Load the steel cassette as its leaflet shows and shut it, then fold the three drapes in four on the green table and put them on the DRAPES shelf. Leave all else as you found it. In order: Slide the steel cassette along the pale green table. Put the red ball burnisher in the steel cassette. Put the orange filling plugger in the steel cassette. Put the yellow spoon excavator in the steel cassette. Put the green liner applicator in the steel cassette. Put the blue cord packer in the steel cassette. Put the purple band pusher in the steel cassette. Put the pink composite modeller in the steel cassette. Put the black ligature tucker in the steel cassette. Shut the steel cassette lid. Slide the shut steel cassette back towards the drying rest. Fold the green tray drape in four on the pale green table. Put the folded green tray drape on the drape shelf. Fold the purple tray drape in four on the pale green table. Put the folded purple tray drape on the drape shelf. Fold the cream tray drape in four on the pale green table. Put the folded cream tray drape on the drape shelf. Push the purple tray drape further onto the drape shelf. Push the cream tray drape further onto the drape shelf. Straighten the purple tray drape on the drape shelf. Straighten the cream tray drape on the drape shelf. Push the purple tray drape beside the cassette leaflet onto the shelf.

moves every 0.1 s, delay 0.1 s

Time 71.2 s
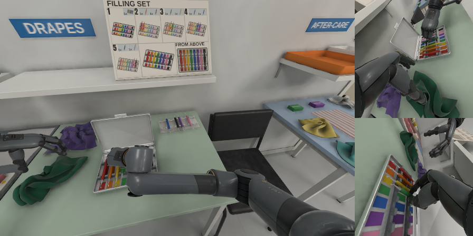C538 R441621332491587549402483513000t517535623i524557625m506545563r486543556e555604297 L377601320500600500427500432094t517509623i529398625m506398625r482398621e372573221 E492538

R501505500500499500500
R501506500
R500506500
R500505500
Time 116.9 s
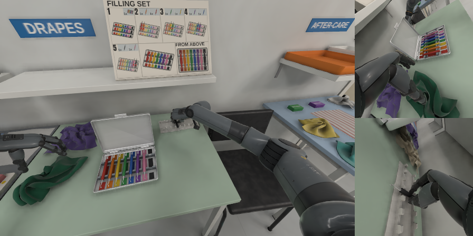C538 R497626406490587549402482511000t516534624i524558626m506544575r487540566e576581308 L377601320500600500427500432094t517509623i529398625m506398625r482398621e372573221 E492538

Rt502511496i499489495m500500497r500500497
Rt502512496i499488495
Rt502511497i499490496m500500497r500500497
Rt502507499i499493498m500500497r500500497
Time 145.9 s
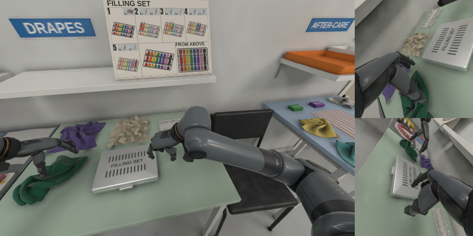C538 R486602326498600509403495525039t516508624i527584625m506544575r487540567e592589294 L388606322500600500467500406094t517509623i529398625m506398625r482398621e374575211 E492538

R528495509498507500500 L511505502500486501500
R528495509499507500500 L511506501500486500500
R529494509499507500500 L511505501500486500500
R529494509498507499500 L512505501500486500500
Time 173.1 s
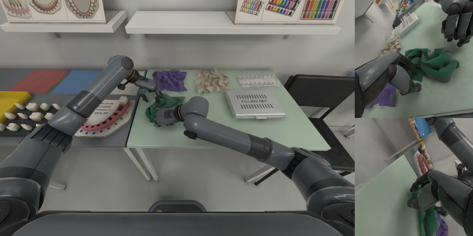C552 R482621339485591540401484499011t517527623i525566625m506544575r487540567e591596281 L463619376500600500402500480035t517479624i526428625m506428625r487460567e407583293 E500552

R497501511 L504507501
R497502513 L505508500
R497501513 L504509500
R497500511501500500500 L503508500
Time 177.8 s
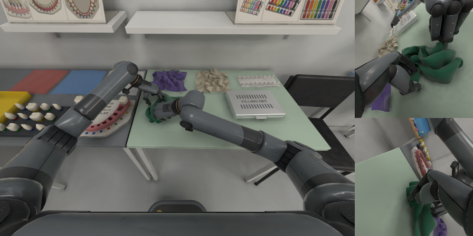C552 R480622347485590540401485499000t512552619i523537619m506547566r486543556e587595286 L466625376500600500402500481033t517478624i526429625m506428625r487460567e409585293 E500552

Lt500496499i500502499m500502499
Lt501486497i499507499m500506498r500500498
Lt502477493i499511497m500510496r500500497
L500502500t503473490i499514496m500513495
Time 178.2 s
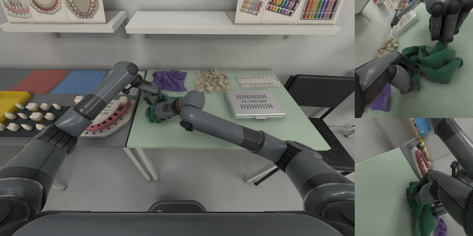C552 R480622347485590540401485499000t512552619i523537619m506547566r486543556e587595286 L466625376500600500402500481022t517472623i525433624m506433624r487460567e409585293 E500552

L500502499t502484494m500509497r500500497
L500502499t500498500i500503500m500502501r500500497
L500502500t500502502i500501501m500497503r500500497
Lt499504502r500500497
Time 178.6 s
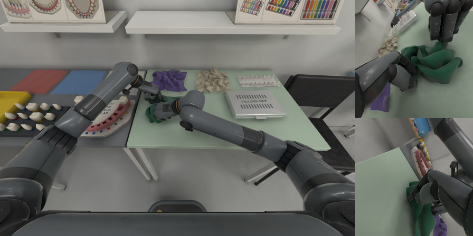C552 R480622347485590540401485499000t512552619i523537619m506547566r486543556e587595286 L466625376500600500402500481000t518455619i525441622m506444621r487460563e409585293 E500552

L500503500t499505503r500500497
Lt500502502m500500501
Lt500497500i500502500m500502500r500499498
L499504500t501493498i500504500m500504499
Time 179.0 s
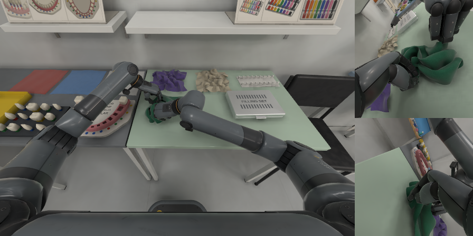C552 R480622347485590540401485499000t512552619i523537619m506547566r486543556e587595286 L466625376500600500402500481001t517460622i524443623m506442623r487460559e409585293 E500552

Lt502483492i499509497m500509496r500499499
Lt503477489i499513496m500511495r500499499
L499504500i499513495m500510495r500499499
Lt504477489m500509496r500499499
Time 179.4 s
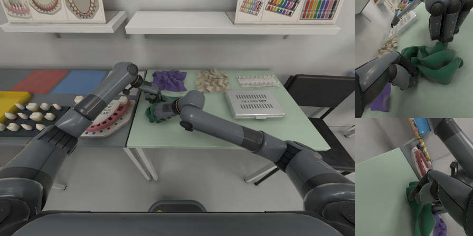C552 R480622348485590540401485499000t512552619i523537619m506547566r486543556e587595286 L466625376500600500402500481000t517457621i524444623m506447622r487458558e409585294 E500552

Lt504476488i499514495m500509496
Lm500509496
L499503500
R502496499 L499500500t504475487i499515494m500510495
R504492498 L498496500
R505489497 L498491500
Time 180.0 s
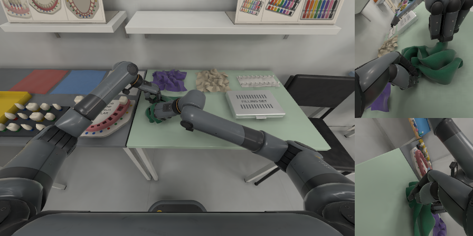C552 R481621347485590540401485499000t512552619i523537619m506547566r486543556e587594285 L466625376500600500402500481000t517457621i524445624m506448622r486457557e409585293 E500552

R506487496 L498486500m500510495
R507485495 L498484500
R508483494 L497483500
R508483494 L497483500t504474487
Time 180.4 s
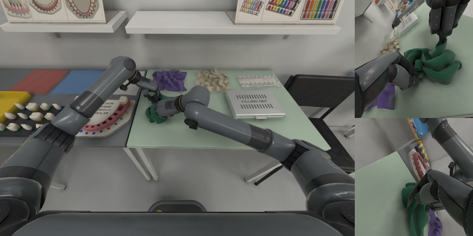C552 R484615345485590540401484499000t512552619i523537619m506547566r486543556e590592285 L465619376500600500402500481000t517457621i524445624m506448622r486457557e408583294 E500552

R508484495 L498484500
R505490497 L499490500
Li499515494
hold
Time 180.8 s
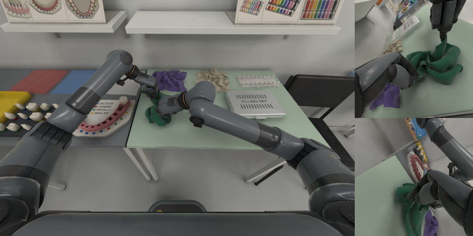C552 R486609343485590540401484499000t512552619i523537619m506547566r486543556e593590285 L464613376500600500402500481000t517457622i524445624m506448622r486457557e407581295 E500552

hold
Li499515493m500511495
hold
Lt504474487
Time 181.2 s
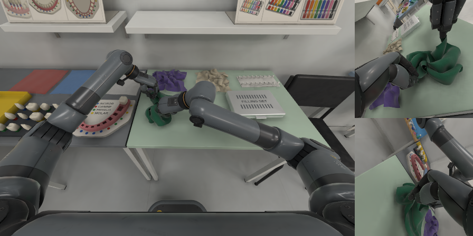C552 R486609343485590540401485499000t512552619i523537619m506547566r486543556e593590285 L464614376500600500402500481000t517457622i524446624m506449622r486457557e407581294 E500552

Lm500511494
hold
L500500500
hold
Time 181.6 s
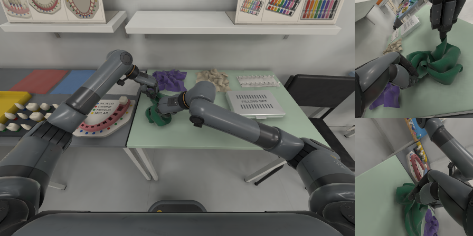C552 R486609343485590540401485499000t512552619i523537619m506547566r486543556e593590285 L464614376500600500402500481000t516457622i524446624m506449623r486457557e407581294 E500552

hold
R502496500499501500500 L499496499
R505492501498502500500 L499491498
R507488502497504500500 L498485497500501500500
R509484502496505499500 L497481496
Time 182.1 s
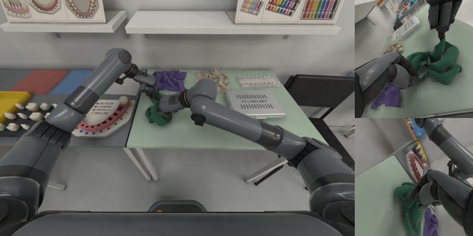C552 R488607344486591539401485501000t512552619i523537619m506547566r486543556e594589285 L464611376500600500402500481000t516457622i524446624m506449623r486457557e406581294 E500552

R513479503495506499500 L496475495500501500500
R515475503494508499500 L496472495500502500500
R516474503494508499500 L496470495
R516474504494507499500 L496470494499501500500
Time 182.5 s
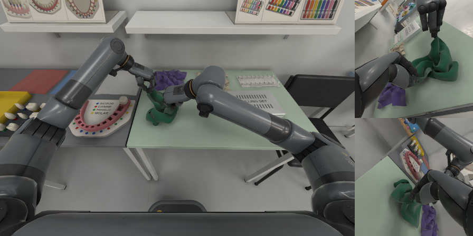C552 R494598345491594533402486513000t512552619i523537619m506547566r486543556e596585287 L462600374500600500401500483000t516457622i524446624m506449623r486457557e404577295 E500552

R516475505495506499500 L496470493499502501500
R516475505496505499500 L498470493
R517476504497504500500 L500471493500501500500
R517476505498502500500 L503470492500501500500
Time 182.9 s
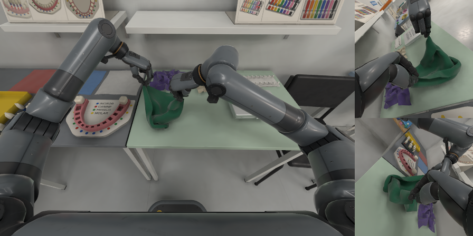C552 R501587346494596527403488522000t512552619i523537619m506547566r486543556e598579289 L461587371500600500401499485000t516457622i524446624m506449623r486457557e403573296 E500552

R517476505 L505471491500501500500
R518476506 L507472490500501500500
R518477506 L507472490
R517476506 L507471490499501500500
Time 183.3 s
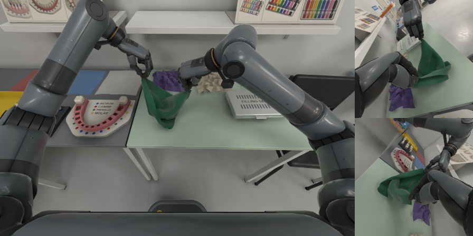C552 R509576348495596526403488523000t512552619i523537619m506547566r486543556e601574289 L463574367500600500401500486000t516457622i524446624m506449623r486457557e402568298 E500552

R517476506t507515493 L508471490499502500500
R517477506 L508473491
R515480505i499489493 L507476491
R513483504500501500500t508515493 L505480493
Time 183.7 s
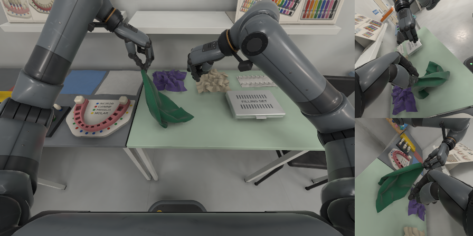C552 R516566351494596526403488523000t512552619i523537619m506547566r486543556e604569289 L467562363500600500401500488000t516457622i524446624m506449623r486457557e404563300 E500552

R510487503 L503485495500501500500
R506491502t507512495i499492495m500499498r500501499 L503489496
R503495501t506505500i500499499m500500497r500501498
Rt505497504i501507502r500501498
